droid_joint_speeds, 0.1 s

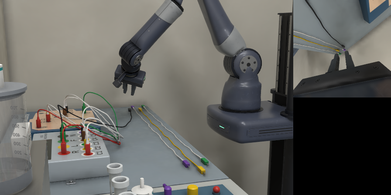R joints 7 37 99 -54 58 -32, 447 -200 978, -8 -68 -72, 89 -38 26, 21. Torso joints 540. Base. Camera 718 1205 1237, -23 -95 -20, -97 24 -2

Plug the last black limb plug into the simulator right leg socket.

[0.37, 0.37, 0.14, -0.86, -0.26, -0.33, 0.81, 0.000, 0.000, 0.000, 0.00]
